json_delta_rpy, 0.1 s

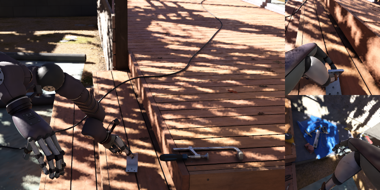R 674 59 395, 0 0 -100, 100 0 0, 114, tips 15 -24 137, 21 109 141, 4 109 141, -13 110 136, -28 111 118. L 410 760 60, 61 39 -69, 68 -71 19, 0, tips 13 -31 140, 15 -51 141, 7 -38 66, -9 -37 58, -23 -35 52. Camera 1505 -596 942, -57 75 -33, 79 61 1

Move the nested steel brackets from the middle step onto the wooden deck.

{"left": {"position": {"x": -0.1, "y": 0.0, "z": 0.0}, "grip": 0.04, "thumb": {"thumb_x": 0.8, "thumb_y": 2.4, "thumb_z": 0.1}, "index": {"index_x": 0.0, "index_y": -3.1, "index_z": 0.1}, "middle": {"middle_x": 0.1, "middle_y": -0.4, "middle_z": 2.4}, "ring": {"ring_x": 0.0, "ring_y": 0.3, "ring_z": 2.8}, "little": {"little_x": 0.5, "little_y": 1.0, "little_z": 3.1}}}
